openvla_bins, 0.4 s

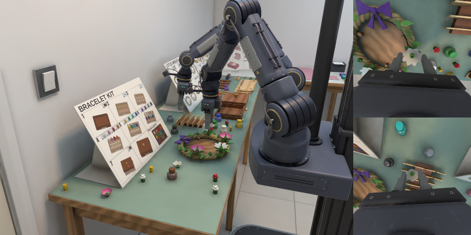R 15 -59 1356, -13 93 36, -1 -36 93, 30. L 141 27 1229, 1 93 36, 34 -34 88, 50. Base. Camera 549, -1 -93 -36

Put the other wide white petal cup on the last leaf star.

128 128 128 128 128 128 65 128 136 131 128 128 128 113 128 128 128
